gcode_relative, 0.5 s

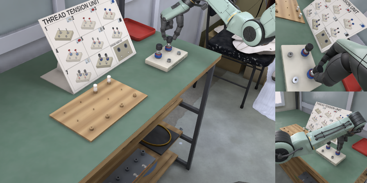R 679 -87 98, 0 0 -100, 68 73 0, 13, tips 20 34 149, 21 76 150, 8 54 76, -13 52 67. Camera 4 1029 721, 48 -64 -59, -77 -63 6

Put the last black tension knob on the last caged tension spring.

G91 G1 X0.1 Y-0.5 Z-1.6 A0.0 B0.0 C0.0 S0.0
